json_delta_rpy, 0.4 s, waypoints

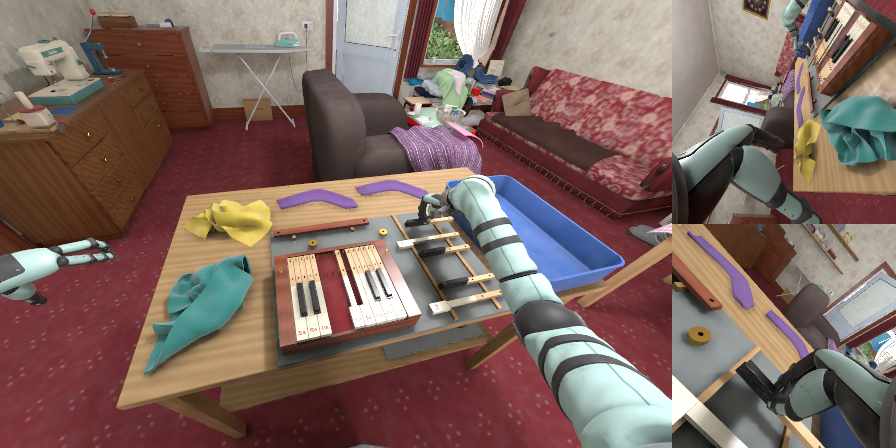R 647 -411 63, 6 0 -100, 100 3 6, 6, tips 13 30 105, 17 48 106, 4 48 105. L 467 326 214, 49 10 -87, -58 78 -24, 81, tips 13 10 103, 18 -89 104, 3 -90 105. Base. Head -12 33. Camera 173 -18 547, 71 -17 -69, -20 -98 4

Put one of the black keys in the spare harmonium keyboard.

{"right": {"position": {"x": -28.4, "y": 43.3, "z": 57.4}, "rotation": {"roll": 0.1, "pitch": 0.4, "yaw": 14.8}, "grip": 0.00, "thumb": {"thumb_x": -0.1, "thumb_y": 12.1, "thumb_z": -4.3}, "index": {"index_x": -0.4, "index_y": -6.2, "index_z": -2.0}, "middle": {"middle_x": 0.1, "middle_y": -5.7, "middle_z": -2.7}}, "left": {"position": {"x": -0.3, "y": 0.1, "z": 0.0}, "thumb": {"thumb_x": -0.1, "thumb_y": -0.1, "thumb_z": 0.0}, "index": {"index_x": 0.1, "index_y": 0.2, "index_z": 0.1}, "middle": {"middle_x": 0.0, "middle_y": 0.2, "middle_z": 0.0}}, "head": {"pan": 0.1, "tilt": 0.0}}
